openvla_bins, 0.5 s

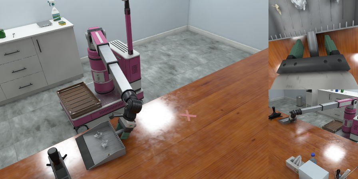R -73 247 1261, -39 86 34, -44 -49 75, 64. Camera 1703, -6 -82 -57

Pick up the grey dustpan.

128 126 127 128 128 128 0
